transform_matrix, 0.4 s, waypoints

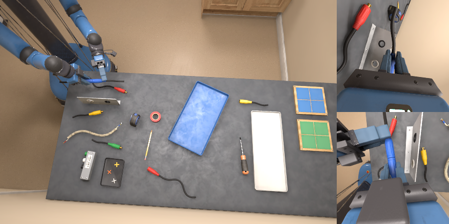R 581 0 153, 18 31 -94, 83 -56 -3, 20. L 624 79 133, 86 -42 -31, 33 -2 94, 16. Base. Camera 1280 -8 1297, -23 19 -95, 65 76 -1
right matrix: 0.530 0.829 0.178 0.581 0.771 -0.559 0.307 0.000 0.354 -0.025 -0.935 0.153; gripper: 0.020
left matrix: 0.399 0.326 0.857 0.624 0.909 -0.021 -0.416 0.079 -0.117 0.945 -0.305 0.133; gripper: 0.016
base: 0.000 0.000 0.000

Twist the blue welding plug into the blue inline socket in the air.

right matrix: 0.534 0.827 0.177 0.582 0.765 -0.561 0.317 0.002 0.361 -0.034 -0.932 0.153; gripper: 0.000
left matrix: 0.403 0.320 0.857 0.623 0.907 -0.017 -0.420 0.078 -0.120 0.947 -0.297 0.134; gripper: 0.040
